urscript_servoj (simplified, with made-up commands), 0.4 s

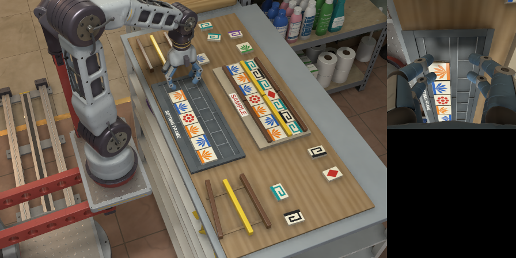R joints -23 -6 130 0 57 23, 622 126 67, 0 -1 -100, 100 1 0, 59, tips 18 -38 147, 18 37 147, -18 37 147, -18 -37 146. Torso joints 245. Base. Camera 245 -946 1165, 23 60 -77, 93 -36 0
servoj([-0.4006, -0.1108, 2.2645, -0.0069, 0.9914, 0.3987])
rq_move(136)
set_thumb([0.018, -0.038, 0.147])
set_index([0.018, 0.037, 0.147])
set_middle([-0.018, 0.037, 0.147])
set_ring([-0.018, -0.037, 0.146])
set_torso([0.245])
set_base([0.000, 0.000, 0.0000])

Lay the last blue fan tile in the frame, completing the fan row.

servoj([-0.5061, 0.1331, 1.9949, -0.0019, 1.0149, 0.4826])
rq_move(135)
set_base([0.000, 0.000, 0.0001])
